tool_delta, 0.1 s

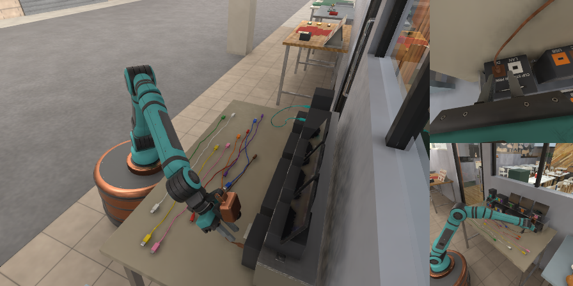R 67 710 479, 68 68 -27, 37 0 93, 27. Camera 783, 1 60 80, 100 -1 0

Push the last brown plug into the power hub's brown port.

R505538450486500487500
